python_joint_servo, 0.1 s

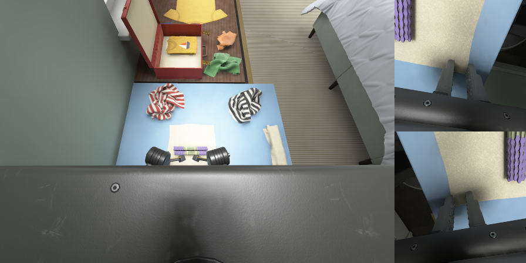R joints -6 7 -53 99 37 -90 107, 265 -77 813, 0 0 -100, 100 0 0, 20. L joints -15 9 -32 106 11 -88 113, 264 146 813, 0 0 -100, -100 1 0, 20. Torso joints 945. Base. Head 0 66. Camera 108 0 1618, 41 0 -91, 0 -100 0
right.servo_j([-0.100, 0.130, -0.920, 1.735, 0.641, -1.568, 1.860])
right.gripper.move(0.020)
left.servo_j([-0.256, 0.163, -0.567, 1.848, 0.185, -1.541, 1.965])
left.gripper.move(0.020)
torso.move(0.945)
base.move(0.000, 0.000, 0.000)
head.move(-0.002, 1.153)

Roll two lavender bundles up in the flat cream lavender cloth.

right.servo_j([-0.099, 0.124, -0.913, 1.725, 0.638, -1.563, 1.854])
right.gripper.move(0.012)
left.servo_j([-0.253, 0.158, -0.561, 1.839, 0.184, -1.537, 1.960])
left.gripper.move(0.012)
